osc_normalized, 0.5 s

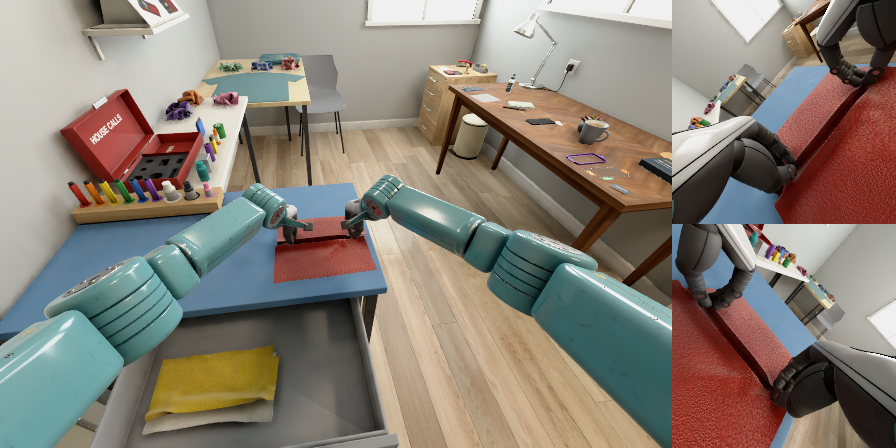R 675 -139 865, 1 -1 -100, 98 18 0, 0, tips 17 42 122, 22 56 124, 4 57 124. L 679 34 864, 0 0 -100, -98 18 0, 0, tips 17 -42 122, 22 -56 125, 4 -55 123. Base. Head -8 42. Camera 143 -11 1392, 74 -10 -67, -14 -99 0

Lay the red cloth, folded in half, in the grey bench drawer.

[-0.002, 0.000, 0.050, 0.000, 0.000, 0.000, 1.00, -0.003, 0.013, -0.003, -0.001, -0.009, -0.003, -0.001, -0.007, -0.002, 0.001, 0.001, 0.053, 0.000, 0.000, 0.000, 1.00, 0.000, 0.000, 0.000, -0.002, 0.008, -0.004, -0.001, 0.010, -0.001, 0.000, 0.000, 0.000, 0.000, 0.000]
